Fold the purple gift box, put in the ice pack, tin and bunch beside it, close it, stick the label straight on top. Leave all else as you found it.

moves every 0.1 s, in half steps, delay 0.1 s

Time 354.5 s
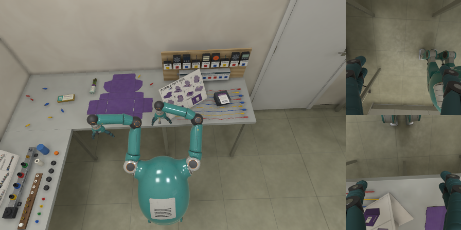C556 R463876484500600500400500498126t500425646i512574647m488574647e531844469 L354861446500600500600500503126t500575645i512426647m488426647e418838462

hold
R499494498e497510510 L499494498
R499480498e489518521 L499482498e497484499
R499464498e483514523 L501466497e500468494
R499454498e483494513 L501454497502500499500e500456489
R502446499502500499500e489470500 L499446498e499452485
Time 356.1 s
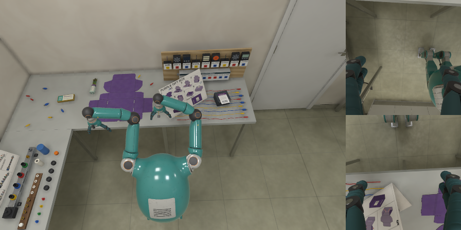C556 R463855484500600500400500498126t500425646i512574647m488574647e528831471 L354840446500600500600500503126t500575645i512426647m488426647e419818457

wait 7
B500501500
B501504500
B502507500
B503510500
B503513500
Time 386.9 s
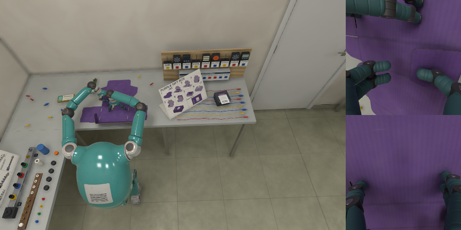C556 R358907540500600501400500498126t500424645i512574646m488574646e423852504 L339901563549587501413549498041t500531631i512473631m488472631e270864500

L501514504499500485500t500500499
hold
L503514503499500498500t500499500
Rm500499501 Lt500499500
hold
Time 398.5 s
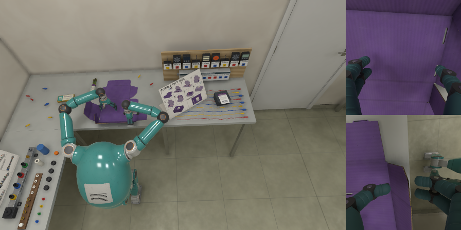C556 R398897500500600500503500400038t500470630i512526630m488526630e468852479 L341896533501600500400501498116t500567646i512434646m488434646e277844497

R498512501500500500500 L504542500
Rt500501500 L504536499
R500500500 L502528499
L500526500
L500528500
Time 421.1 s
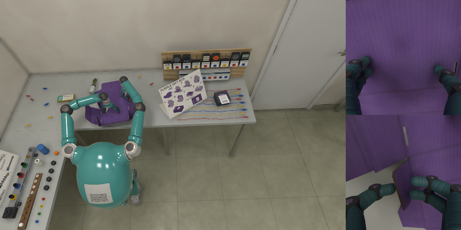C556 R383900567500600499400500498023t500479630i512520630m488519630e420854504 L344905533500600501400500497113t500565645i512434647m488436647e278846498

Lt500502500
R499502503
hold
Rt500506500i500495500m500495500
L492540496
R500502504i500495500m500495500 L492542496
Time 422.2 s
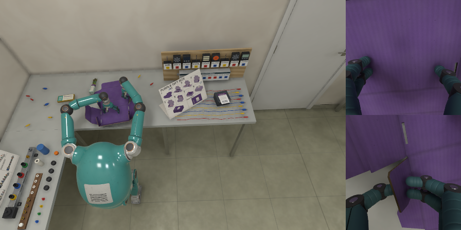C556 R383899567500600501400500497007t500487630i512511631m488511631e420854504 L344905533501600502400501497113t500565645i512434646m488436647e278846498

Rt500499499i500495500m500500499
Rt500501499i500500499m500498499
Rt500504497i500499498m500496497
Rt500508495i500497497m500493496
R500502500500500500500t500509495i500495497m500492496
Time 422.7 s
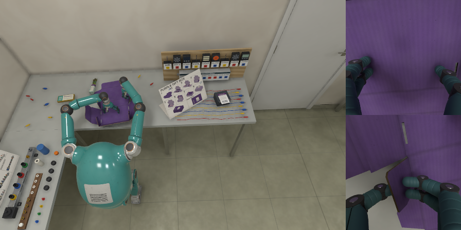C556 R383899567500600501400500497004t500488630i512507629m488510631e420854504 L344905533501600502400501497113t500566645i512435646m488437647e278846498

R500492489506500500500t500507495e531480491
R503482473511500500500t500507496m500491496e556474484
R505478462513502500500 L494542502496502501500
R506480457515502499500
R504486454515500501500
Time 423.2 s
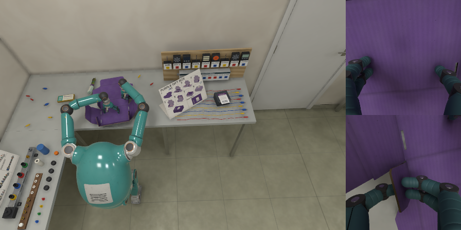C556 R383896561500600509400500497001t500489630i512505629m488510631e433849500 L344905533501600501400501498113t500566645i512435646m488437647e278846498

R504492452515500501500
R505498451515502501500t500508495i500495498m500490495
R504504452515502501500
R504512454515502499500
R504518454515500499500e538492475
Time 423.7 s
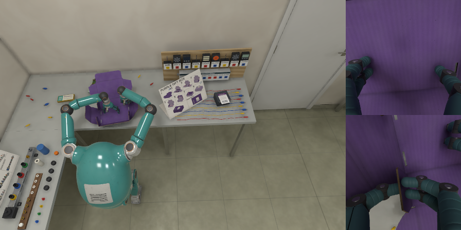C556 R383895549499597525400500497000t500490630i512505629m488509631e447847494 L344905533501600501400501498113t500566645i512435646m488437647e278846498

R504522458513500501500
R502522465511500502500
R501512480
R501504491m500492497
hold
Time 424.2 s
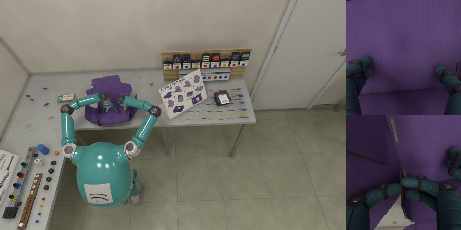C556 R384899541499594535400500497000t500490630i512505630m488508631e452847491 L344905533501600501400501498113t500566645i512435646m488437647e278846498

hold
hold
hold
hold
R499490513490496497500i500494496
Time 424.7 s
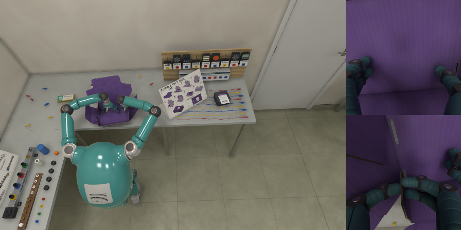C556 R383899541499594535400500497000t500490630i512505630m488508631e452847491 L344905533501600501400501498113t500566645i512435646m488437647e278846498

R497480527480490497500 L492542503
R497478537475486496500
R496480540473486497500 L494542500
R494484541475486496500 L495542498
R495488538478488498500
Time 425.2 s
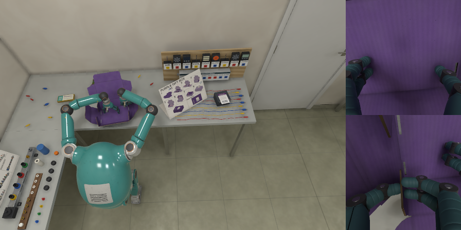C556 R383894547499599515401501486000t500490630i512505629m488507631e441847497 L344905533501600501400501498113t500566645i512435646m488437647e278846498

R496494525487492499500 L494542496
hold
hold
hold
hold
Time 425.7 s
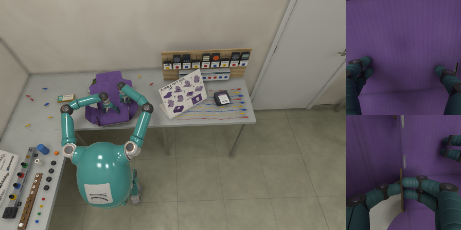C556 R382893551499600506402500481000t500490630i512505629m488506631e437847499 L344905533501600502400501498113t500566645i512435646m488437647e278846498

hold
R499500503
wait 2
Rt500504497i500497498m500498498
Rt500500499i500499500m500499500
Rt500498500i500501500m500502500
R499502503t500497500i500503500m500503500
Rt500497499i500505500m500504499
Rt500493500i500509501m500510500
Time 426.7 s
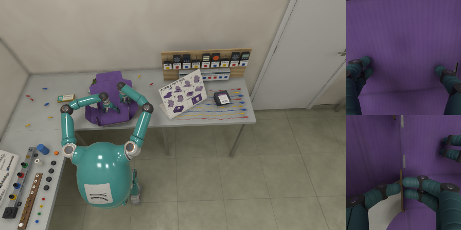C556 R382892551499600507402500481004t500487630i512508629m488509631e437847498 L344905533501600502400501498113t500566645i512435646m488437647e278846498

Rt500493500i500510502m500510500
Rt500495500i500508501m500508500
hold
hold
hold
hold
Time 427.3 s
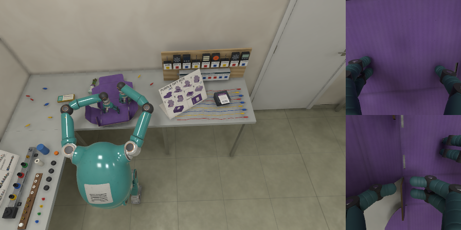C556 R382893551499600507402500481021t500480630i512518630m488519631e437847498 L344905533501600502400501498113t500566645i512435646m488437647e278846498

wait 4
R496504525498500501500
R496506546496500500500
R492510554495500498500
R492512554496500500500e446504516
R493516545
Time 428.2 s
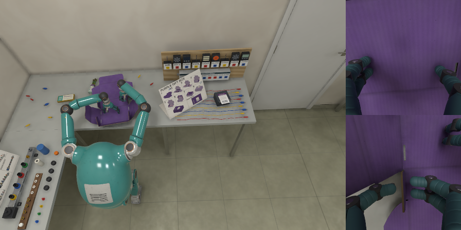C556 R381894559499600504402500481021t500480630i512518630m488519631e427849502 L344905533501600502400501498113t500566645i512435646m488437647e278846498

R496518536
R498516522
hold
hold
hold
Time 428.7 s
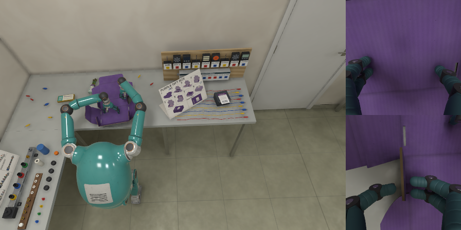C556 R380896565499600504402500481021t500480630i512518630m488519631e422851503 L344905533501600502400501498113t500566645i512435646m488437647e278846498

Rt500506500i500496501m500495500
hold
Ri500495501m500495500 L495542498
R497502503499500498500t500503500i500495500m500494500 L494542500
Rt500503500i500494500m500495500 L494542502
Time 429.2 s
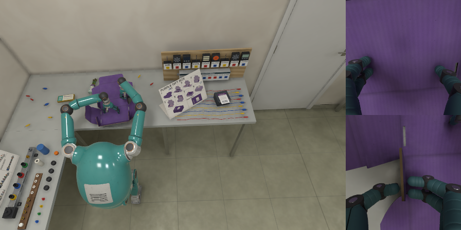C556 R380896565499600504402500481010t500486630i512513631m488513631e422850503 L344905533501600502400501498113t500566645i512435646m488437647e278846498

Rt500503500i500494500m500494500
Rt500504500i500494500m500494500
Rt500504500i500494500m500494500
Rt500504499i500496499 L494542502
R501502502t500503497i500497497m500497497
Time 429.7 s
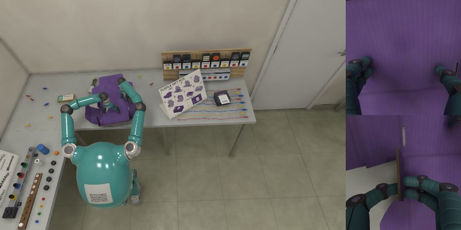C556 R380896565500600504402501481000t500489630i512506632m488506632e422850503 L344905533501600501400501498113t500566645i512435646m488437647e278846498

R505498490507500502500t500507494i500495495m500494495
R507494474514500503500t500510492i500492494m500492493
R508494465517500505500m500492495
R509498460517500505500t500510494m500491496
R511504460516502503500
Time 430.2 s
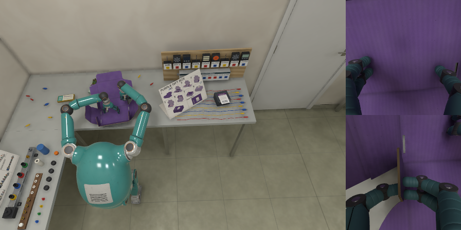C556 R381894558497599516402500481000t500490629i512506630m488506629e437848499 L344905533501600501400501498113t500566645i512435646m488437647e278846498

R511510460516502503500i500492495
R511516460516500503500e554494472
R511522462516500503500
R510528464516502503500
R510530469514502503500
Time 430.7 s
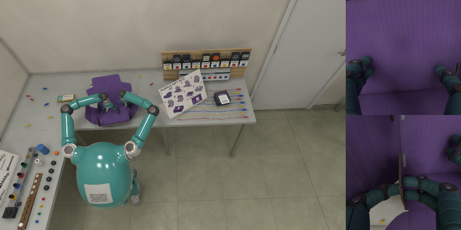C556 R383897547494594534402500481000t500491629i512506630m488506629e451847492 L344905533501600501400501498113t500566645i512435646m488437647e278846498

R506522483
R505514496
hold
R503508503
Rt500511493i500490494m500490496 L494540502t500495501i500502501m500502501
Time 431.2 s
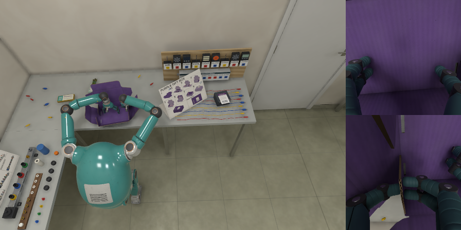C556 R383898544493592537402500481000t500491629i512506631m488506630e454848490 L344905533501600501400501498113t500566645i512435646m488437647e278846498

R503512503t500514490i500488492m500488494 L494524502t500486502i500509502m500509502
R503516503m500487494 L496502501t500474502i500518503m500518502
Ri500487491 L498474501t500466501i500526503m500526502
L500446500t500471499i500523501m500523501
L497416499500502500500t500516498i500491497m500490498
L490402495500504500500i500484497
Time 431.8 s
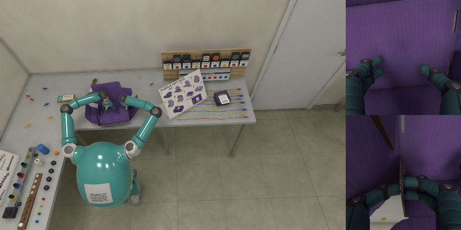C556 R383899544493592537402500481000t500491628i512506630m488506629e454848490 L343897533500600500400500498057t500533646i512458649m488460648e279842496

R503514503 L482420485500508500500t500524499i500484498m500483498
L487464488
L495494498
L499504503498502501500
hold
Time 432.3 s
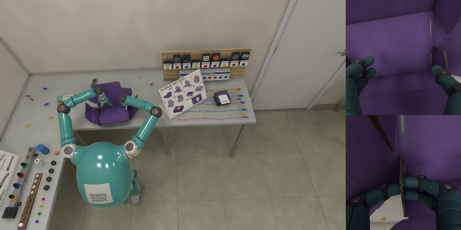C556 R383899544493592537402500481000t500491628i512506630m488506629e454848490 L341884530500600500400500502102t500560646i512441647m488441647e277837494

L501502502500500500500
hold
R501502502500500500500
hold
hold
hold
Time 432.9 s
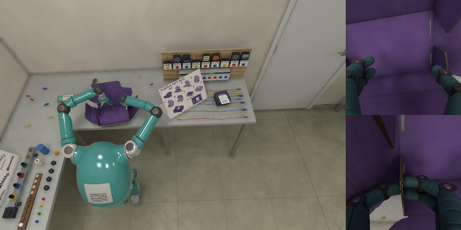C556 R383899544492592538402500481000t500491629i512506630m488506630e454848490 L341884531500600500400500503103t500561646i512441647m488441646e277837494

hold
R503508501 L475476477500512500500
R503510501497500499500 L449450453500524500500
R503514503 L441440443500530500500
R505516502497502497500 L441444443498532501500
L433450435498538501500
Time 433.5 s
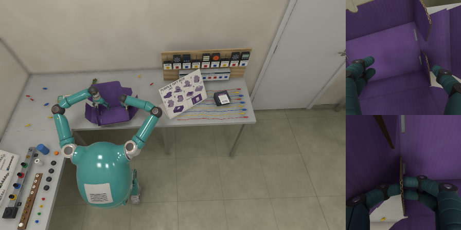C556 R383899544492592538402500481000t500491629i512506630m488506630e454848490 L330874521500600500402500521103t500561646i512441647m488441646e264833487

L425460423498546501500
R504514505 L421472414498556501500
Ri500486490m500489495 L426486414498558501500
L441518428501550504500
L459550447505538509500
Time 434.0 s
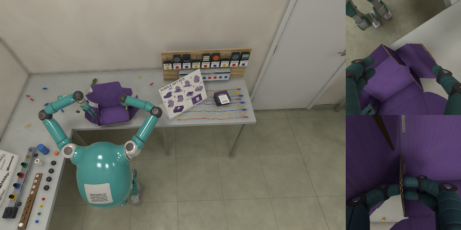C556 R383899544493592538402500481000t500491629i512506630m488506630e454848490 L310866499500600501422499563103t500561646i512441647m488441646e243835474

L479572472509522512500
L494582489509512512500e489514498
L500580496508506510500
L500566496507504508500
L499538498506502504500
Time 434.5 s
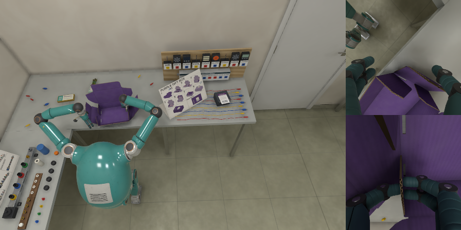C556 R383899544493592538402500481000t500491629i512506630m488506630e454848490 L306886493490599510434486574103t500561646i512441647m488441646e240839473

L501512502
hold
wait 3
L502498499
hold
hold
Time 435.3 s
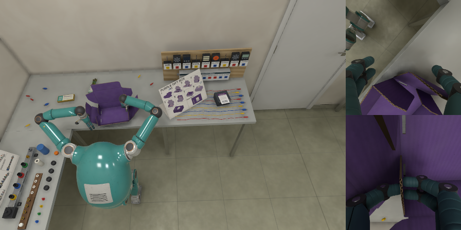C556 R383899544493592537402500481000t500491628i512506630m488506630e454848490 L306889492489599512435484574103t500561646i512441647m488441646e240840473

hold
L520502508504496505500
L541504513508492510500
L550504514511490513500
L550504514511490513500
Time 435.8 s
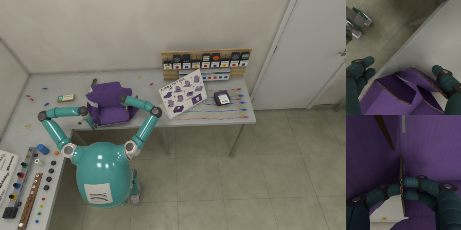C556 R383899544493592537402500481000t500491628i512506630m488506630e454848490 L313889494483597517432476569103t500561645i512441647m488441646e249837480

R503516503 L550502514510492511500
R503516501 L549500512510494511500t500499500
R502518499 L550498509513496512500
R504520499 L551498511514496514500e580476520
R504520499496500500500 L550498514514496514500e580478515
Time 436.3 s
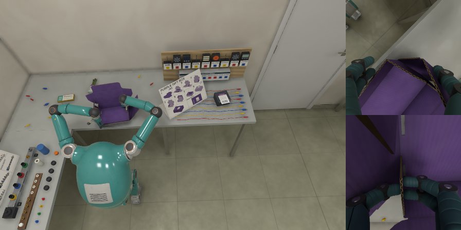C556 R383899544493592538402500481000t500491628i512506630m488506630e455849490 L326888497470592526432460561104t500562645i512441647m488441646e270831489

R503520497 L546498519514496514500t500497501e577484512
L541498530511494513500e569478502
L535496536508488510500e560476495
L528496536503484501500e540488498
L526498535497480492500e521504505
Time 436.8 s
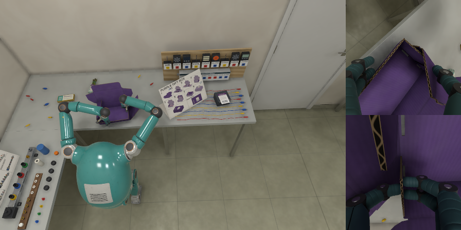C556 R384900544493592537402500481000t500491628i512506630m488506630e455849490 L336887505458586530431449551104t500561646i512441647m488440646e287826490

L523502534489482483500e501514508
L519508529485486476500
Rt500514491i500485489m500490496 L509512520483488472500t500497500
L498514511483490470500m500501501
L482514504487494477500
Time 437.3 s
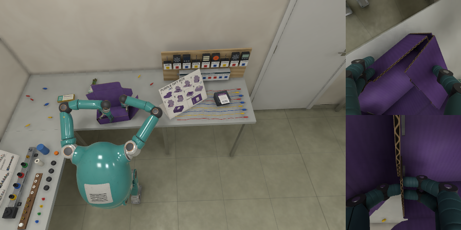C556 R384900544493592537402500482000t500491628i512506630m488506630e455849490 L340888510473595514416470545103t500560645i512441647m488440646e282831492

L470514500493498486500
Ri500487492m500487493 L471516498493498488500
L481518501492498484500m500504501
L490518502491498488500m500504500
Lt500497502m500504500
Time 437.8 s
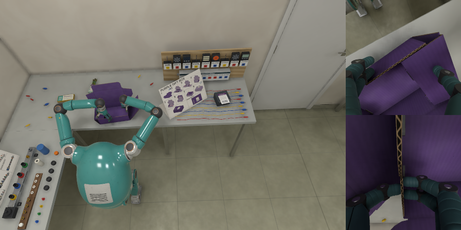C556 R384900543493592537402499482000t500491628i512506630m488506630e455849490 L336889509482598510413480545105t500562644i512441647m488439647e273833491

Lt500496502
L490520502
R499502503500500500500 Lt500495502
Lt500494503
Lm500504501
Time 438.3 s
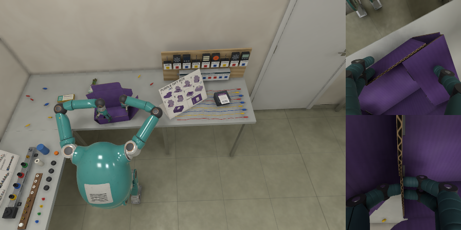C556 R384899543492592537402499482000t500491629i512506631m488505630e455849490 L336889509481598510413479545106t500563645i512441647m488440646e273833491

Lt500493503
Lt500492502
R499502503
Lt500492501m500504500
Lt500492501
Lt500491501
Rt500511493i500490494m500490494
Rt500504498i500496498m500496498 L492526503
Rt500499500i500501500m500501500 L492530503t500491502m500505501
R498504505497500499500t500498500i500502500m500502500 L492530503t500490502
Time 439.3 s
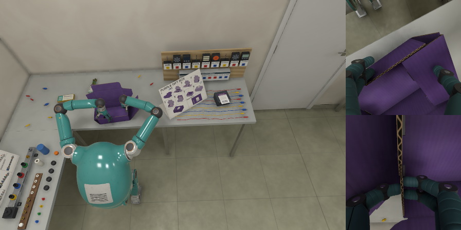C556 R384899543492592538402499482000t500490629i512506631m488506630e455849490 L336889509481598510413478545105t500563645i512441647m488440646e274833491

R498502507497498497500t500497500i500503500m500503500 L494528502
R498480507496488495500t500496500i500504500m500504500 L494528502t500488502
R497448503495478491500t500487500i500514499m500514500 L494528502
R498420501493468488500t500481501i500517499m500517500 Lt500487503m500504501
R502406499491460486500t500479506i500526507m500526507 Lt500486503
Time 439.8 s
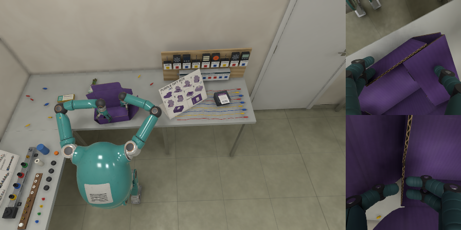C556 R384889543493594532406505467023t500478629i512518630m488518630e452845490 L336890509480597510413478545106t500564644i512441647m488441646e274833491

R512412498490452484500t500479514i500527516m500527516 Lt500485503
R526428497490444484500t500477514i500521513m500522513e493472492 Lt500484503
R540452494488440485500t500485510e508484486
R552472491489440487500t500492504i500508503m500508503e517496487 Lt500483503m500503501
R557488492489438487500t500498501e521506488 Lt500482503
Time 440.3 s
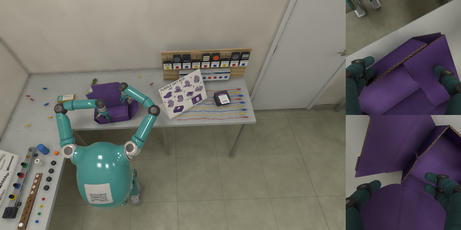C556 R392872541492598519436510424081t500449646i512547646m488547646e452840488 L336890509480597510413478545106t500564645i512441647m488441647e274833491

R559494491487438488500i500504501m500504501e521508488
R560496490487438488500t500499499e519506489 Lt500481503
R560496490488438490500t500499500
R559496491490438489500e516498486 Lt500481503
R558496489489440487500e512490485 Lt500480503
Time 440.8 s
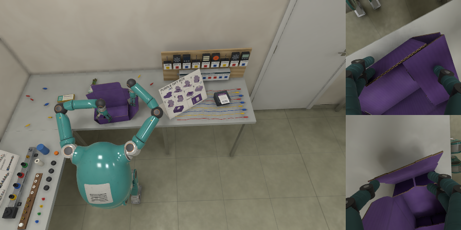C556 R409870537496600504490504401086t500448646i512551647m488551647e457841484 L336889509480597510413477545105t500563645i512441647m488440647e274833491

R552496490490446489500e508492488
R542498493490454491500e505492492 Lt500479503
R525500499493474494500e504494492
hold
R499502503500498500500 Lt500478502
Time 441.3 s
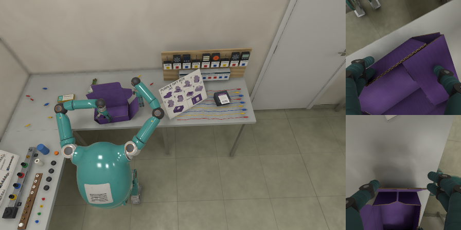C556 R418869534502600497522497403086t500448646i512551647m488551647e459839482 L336889509480597511413477545105t500563645i512441647m488440647e274833491

hold
Lt500478502
R498506505
R500530504498500501500 L496530501t500477502
R501558504497498503500 L496532501m500505501
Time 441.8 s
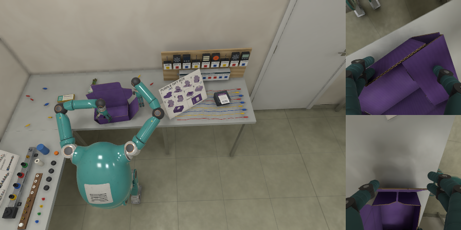C556 R418872534502600497523497403086t500448646i512551647m488551647e460840482 L336889509480597511413477545105t500562645i512441647m488440647e274833491

R501584504498496505500
R499598503496496508500
R485596499496496512500e521532494 Lt500476502
R468582499497498514500e511524500
R449554495497500510500e497516510
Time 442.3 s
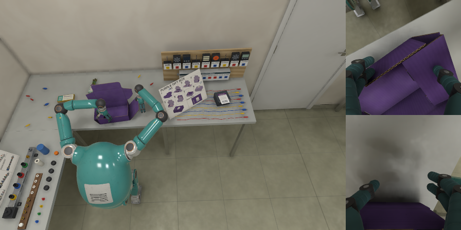C556 R415895534493600494526496404086t500448646i512551647m488551647e465849481 L336889509479597511414477545105t500562645i512441647m488440647e274833491

R438528493496500508500e485508518 Lm500506501
R436498494496500508500e479496518 Lt500475502
R436486494495500510500
R437480496495500515500
R443474495489500521500
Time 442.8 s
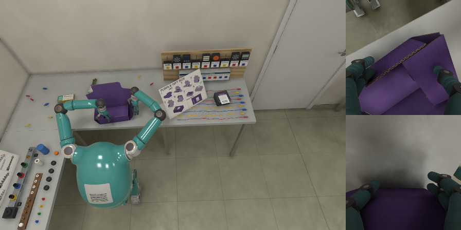C556 R398894531482598492526496404086t500448646i512551647m488551647e461849485 L336889509479597511414477545104t500562645i512441647m488440647e274833491

R460474502472496521500
R480478509456496518500 Lt500474502
R490482514447508518500
R492484514447522518500
R488488509456538514500e489514510 L497532499
